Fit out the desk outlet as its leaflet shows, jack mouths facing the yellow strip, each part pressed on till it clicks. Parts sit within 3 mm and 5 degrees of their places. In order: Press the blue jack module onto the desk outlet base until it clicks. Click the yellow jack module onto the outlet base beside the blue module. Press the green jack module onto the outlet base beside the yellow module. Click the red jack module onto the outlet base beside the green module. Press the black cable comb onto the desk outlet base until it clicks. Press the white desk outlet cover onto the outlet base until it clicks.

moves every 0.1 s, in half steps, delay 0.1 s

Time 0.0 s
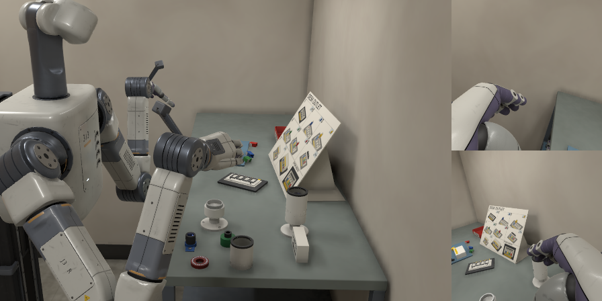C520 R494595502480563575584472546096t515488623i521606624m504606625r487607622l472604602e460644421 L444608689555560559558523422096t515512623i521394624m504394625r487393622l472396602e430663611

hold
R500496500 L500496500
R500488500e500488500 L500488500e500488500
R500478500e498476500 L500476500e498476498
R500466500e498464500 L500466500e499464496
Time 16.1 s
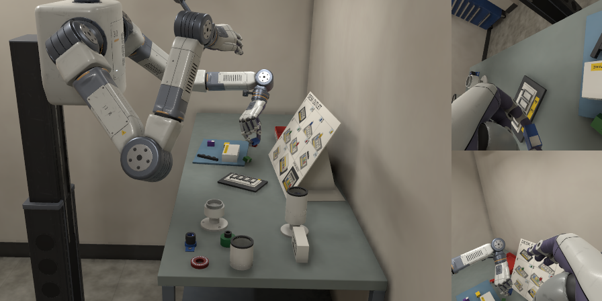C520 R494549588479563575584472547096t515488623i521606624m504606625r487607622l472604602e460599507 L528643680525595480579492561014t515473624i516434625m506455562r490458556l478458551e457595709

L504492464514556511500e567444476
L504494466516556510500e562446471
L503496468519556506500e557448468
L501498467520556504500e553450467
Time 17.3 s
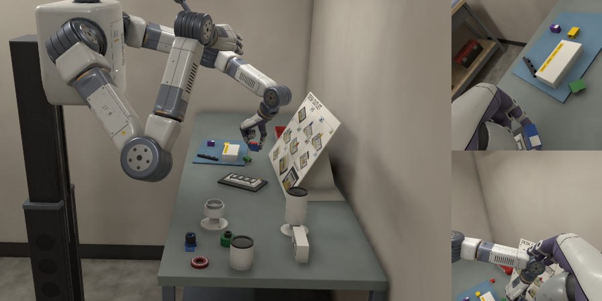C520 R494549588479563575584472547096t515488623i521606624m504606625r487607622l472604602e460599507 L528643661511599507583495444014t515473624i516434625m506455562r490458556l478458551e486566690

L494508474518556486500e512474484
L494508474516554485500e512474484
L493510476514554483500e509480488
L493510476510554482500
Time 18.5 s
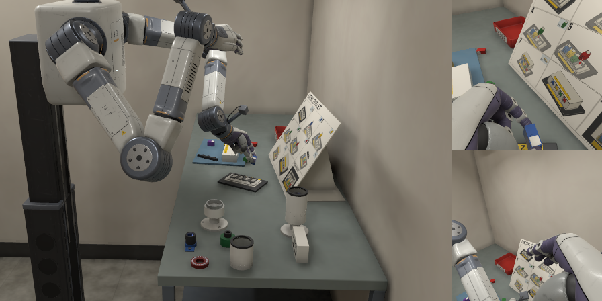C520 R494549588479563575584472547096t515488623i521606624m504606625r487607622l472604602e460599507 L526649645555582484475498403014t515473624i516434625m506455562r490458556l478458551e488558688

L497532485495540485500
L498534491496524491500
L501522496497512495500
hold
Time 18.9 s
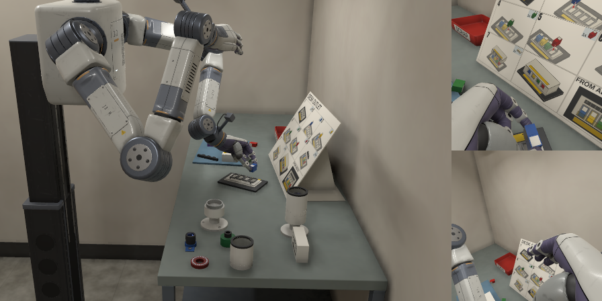C520 R494549588479563575584472547096t515488623i521606624m504606625r487607622l472604602e459599507 L525655642557576467452499412014t515473624i516434625m506455562r490458556l478458551e487561690

hold
L500500500
L500504500
L502518500
L502532500498500498500
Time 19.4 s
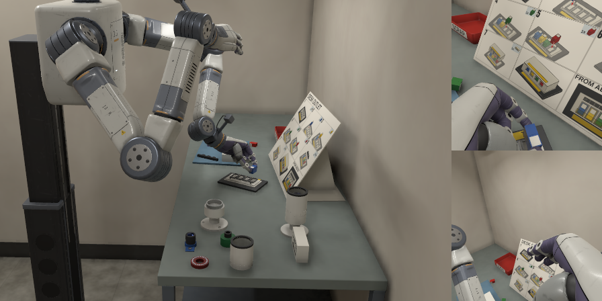C520 R493549588479563575584472547096t515488623i521606624m504606625r487607622l472604602e459599507 L525656642557575467451498413014t515473624i516434625m506455562r490458556l478458551e487562690

L502532498
L500526500500500500500
L500518500
L498516500
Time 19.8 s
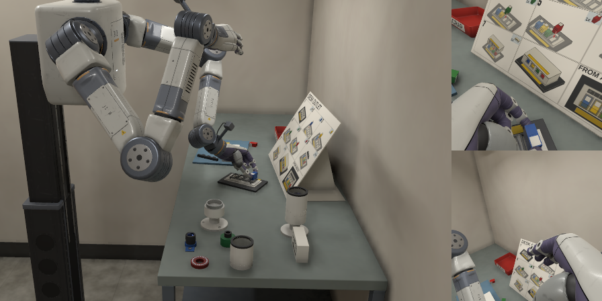C520 R494549588479563575584472547096t515488623i521606624m504606625r487607622l472604602e460599507 L526662642557575466451498413014t515473624i516434625m506455562r490458556l478458551e486566688

hold
hold
hold
L500506500t502474491i503524492m500500501
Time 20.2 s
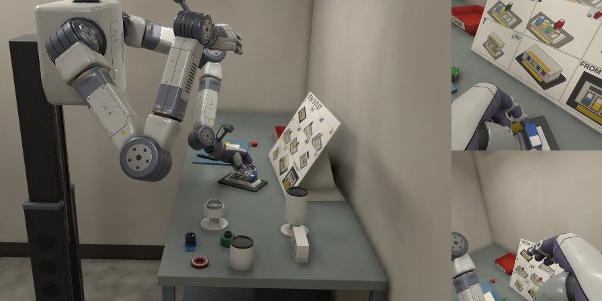C520 R493549588479563575584472547096t515488623i521606624m504606625r487607622l472604602e459599507 L525663642558574466451498413014t516473624i516434625m506455562r490458556l478458551e486568688

L500508500t504462482i506535483
L500516500t504460481i507536482
L502524500t504459481i507538482
L502530500t503460481i507538481
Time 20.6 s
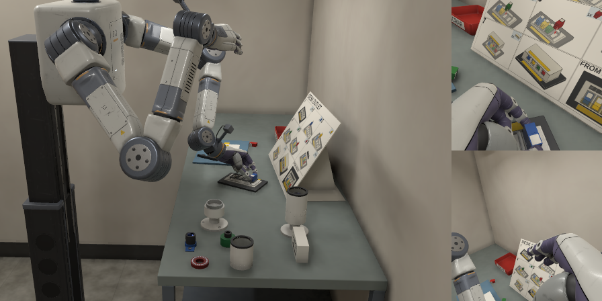C520 R493549588480563575584471547096t515488623i521606624m504606625r487607622l472604602e459599507 L525664642558574466451499413012t517472623i516434625m506455563r490458556l478458551e486568688

L504536501
L504536499
L506534499
hold
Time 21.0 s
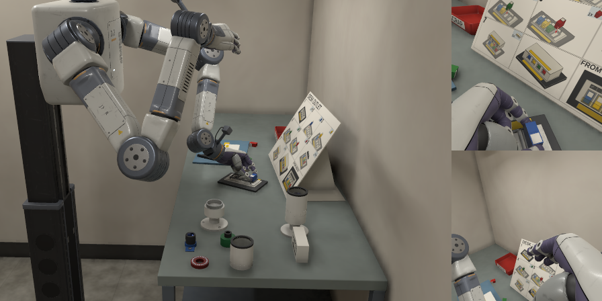C520 R492549588480563575584471547096t515488623i521606624m504606625r487607622l472604602e459599507 L525665642559573466451500413012t518472623i516434625m506455563r490458556l478458551e486570687

hold
L504516501
L504502501t501469488i504531487
L504502501t500489497i501511497
Lt501501500i500499500
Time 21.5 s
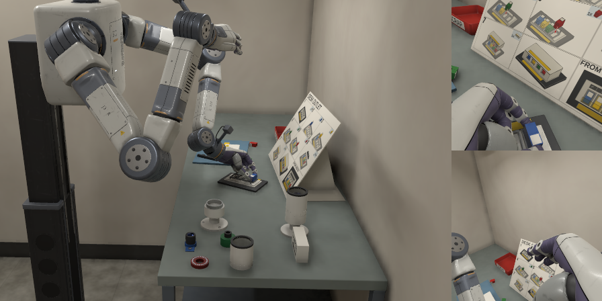C520 R493549588479563575584471547096t515488623i521606624m504606625r487607622l472604602e459599507 L525664642558574466451499413013t517472624i516434625m506455563r490458556l478458551e486569687

Lt501502500i500497500
Lt501504499i500495500
Lt499508500i499491500m500501505r500500503l501502503
Lt498509500m500500506r500501504l500501503
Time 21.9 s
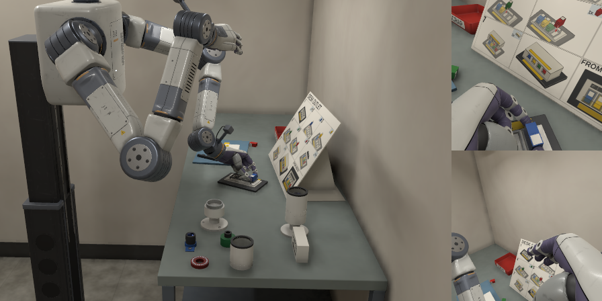C520 R493549588479563575584471547096t515488623i521606624m504606625r487607622l472604602e460599507 L525665642558575466451498413018t518476623i516430625m506455563r490458556l478458551e486568688

Lt497509501i499497500m500500506r500502507l501502505
L498496498500498500500t496509501m500500506r500501504l500501503
L496478499501490504500m500501505r500499504l500500502
L494462501504478509500t496510501i500499501r500500502l500500502
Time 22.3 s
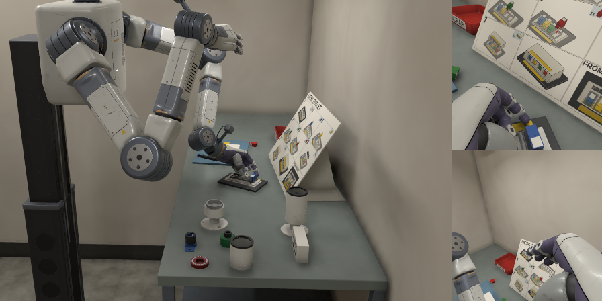C520 R494549588479563575584472547096t515488623i521606624m504606625r487607622l472604602e460599507 L525664642558575467452498412027t515482624i515425625m506456571r490459562l478460556e486568688

L491460510507464514500t500501501r500500502
L484472517506454520500t501498500m500500501
L481484522505448522500t502496500i500499500r500500501l501500501
L480492524503448521500t501497500r500501501l501500501
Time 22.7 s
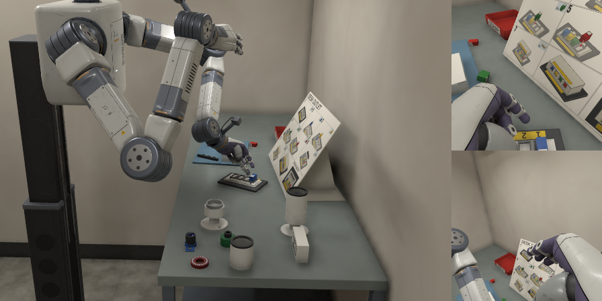C520 R494549588479563575584472547096t515488623i521606624m504606625r487607622l472604602e460599507 L523657645555582486479498402030t514485625i515424626m506456574r490459565l478460558e487565687

L480496524501448523500
L480496524499448522500r500501501l500500501
L480498524497448522500l500501501
L482498527495448521500
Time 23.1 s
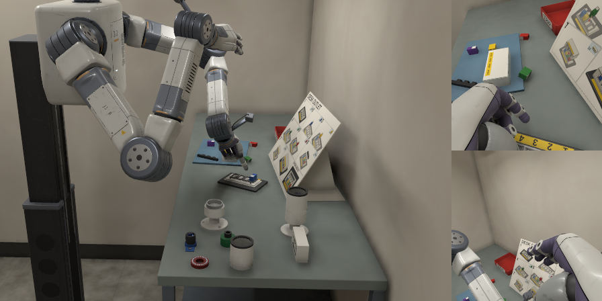C520 R494549588479563575584472547096t515488623i521606624m504606625r487607622l472604602e460599507 L518656651542590506517498401029t515483625i515423626m506456574r490460566l479460559e487566686

L481496529493448523500
L481496530491448523500
L481498529487448520500
L481498529486448517500
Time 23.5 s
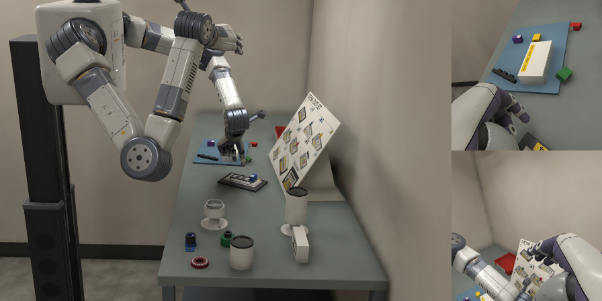C520 R494549588479563575584472547096t515488623i521606624m504606625r487607622l472604602e460599507 L513655658523596513553499415029t515483625i515423626m506456574r490460566l478461560e485568690

L481498530486448515500
L482496533484448515500
L482496535482448514500
L480498534481450512500
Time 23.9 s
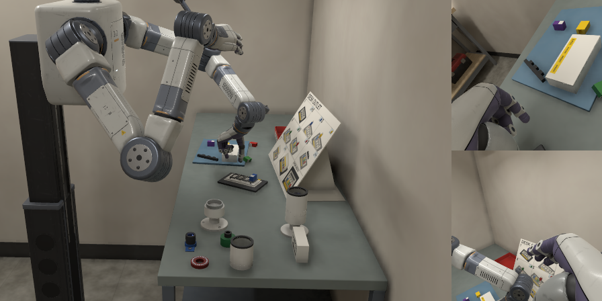C520 R494549588479563575584472547096t515488623i521606624m504606625r487607622l472604602e460599507 L509655664508599508581499442029t515483625i515423626m506456574r490460566l478461560e481570697

L479498536479448510500
L479498536478448507500
L479498538478450505500e456496560
L477498540479448503500e451494561
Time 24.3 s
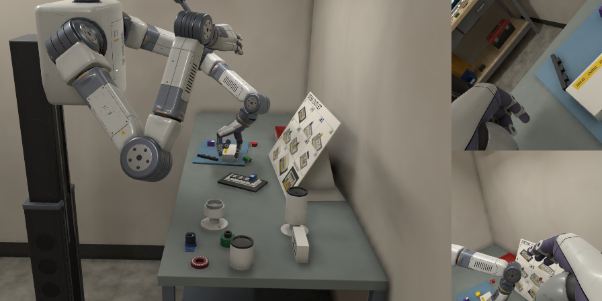C520 R494549588479563575584472547096t515488623i521606624m504606625r487607622l472604602e459599507 L504654671500600494597499476029t515483625i515423626m506456574r490460566l478461560e474571708

L477496540477448501500
L478496542476448499500
L477498546476448497500
L477498546479450495500
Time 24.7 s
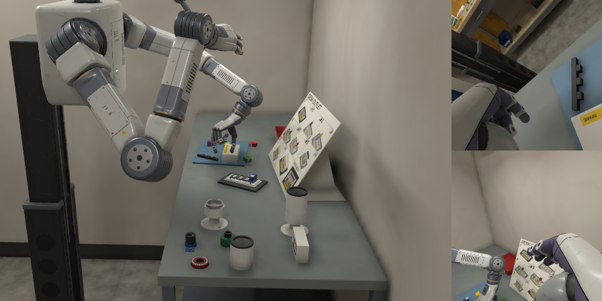C520 R494549588479563575584472547096t515488623i521606624m504606625r487607622l472604602e460599507 L500653679505598479599498515029t515483625i515423626m506456574r490460566l478461560e462570722

L475498548479450493500
L476498550477448491500
L477498554478448489500
L478496559480448487500
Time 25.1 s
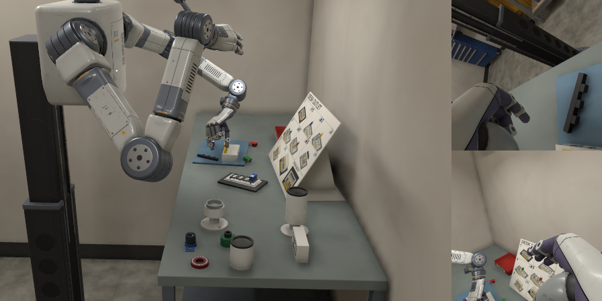C520 R494549588479563575584472547096t515488623i521606624m504606625r487607622l472604602e460599507 L496653689520593468586499551029t515483625i515423626m506456574r490460566l478461560e445568734

L480496563483448486500
L480496569483448484500
L482496580486448482500
L485496585488452481500
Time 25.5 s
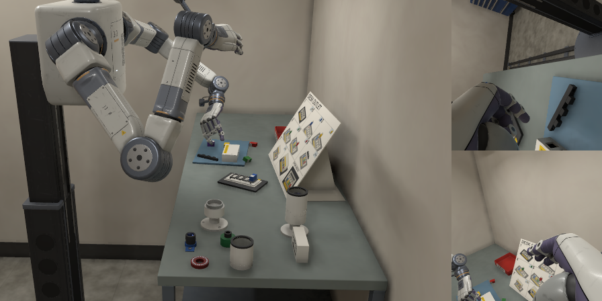C520 R494549588479563575584472547096t515488623i521606624m504606625r487607622l472604602e460599507 L492652703542585468560500580029t515483625i515423626m506456574r490460566l478461560e428562742

L490496563493466486500
L494498537495480493500
L499500522497488495500
L499500522499488496500e479502501
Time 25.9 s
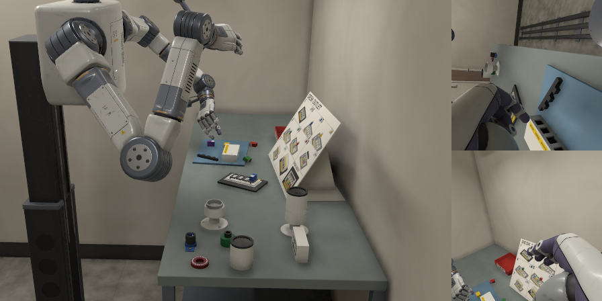C520 R493549588479563575584472547096t515488623i521606624m504606625r487607622l472604602e460599507 L491651716555580475541500591029t515483625i515423626m506456574r490460566l478461560e419556744

L498500520499488496500e473508500
L493500521499488496500e471510500
L495498521497488493500e471512500
L497500522497490493500e474514498
